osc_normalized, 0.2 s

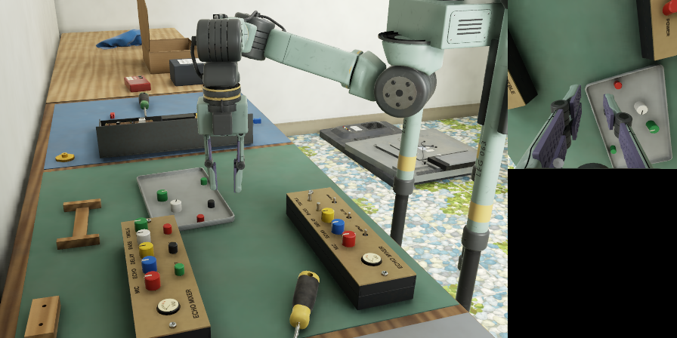R 647 102 91, -1 1 -100, 96 -27 -1, 30. Base. Camera 854 943 487, -27 -88 -40, -95 30 -1

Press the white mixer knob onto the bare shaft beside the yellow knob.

[0.225, -0.197, -0.040, 0.009, -0.004, -0.025, 0.50, 0.000, 0.000, 0.000]
